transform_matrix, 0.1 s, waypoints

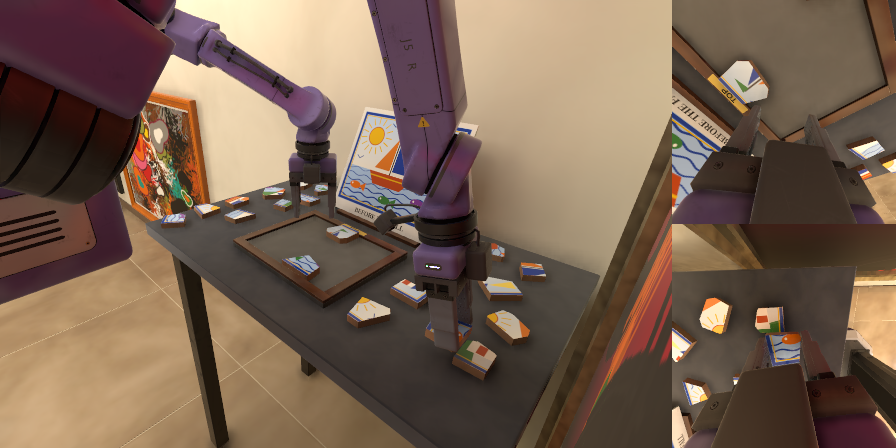R 399 -402 862, 3 -22 -97, -99 -16 0, 47. L 533 -9 856, 1 0 -100, -66 75 -1, 64. Base. Camera 31 -531 1179, 66 60 -44, 68 -73 2
right matrix: 0.152 -0.988 0.035 0.399 -0.962 -0.156 -0.225 -0.402 0.228 0.001 -0.974 0.862; gripper: 0.047
left matrix: -0.752 -0.659 0.013 0.533 -0.659 0.752 -0.005 -0.009 -0.006 -0.012 -1.000 0.856; gripper: 0.064
base: 0.000 0.000 0.000

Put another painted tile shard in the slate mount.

right matrix: 0.554 -0.822 0.131 0.479 -0.801 -0.569 -0.186 -0.276 0.227 -0.003 -0.974 0.859; gripper: 0.040
left matrix: -0.682 -0.732 0.008 0.487 -0.732 0.682 -0.002 0.102 -0.004 -0.007 -1.000 0.855
base: 0.000 0.000 0.001
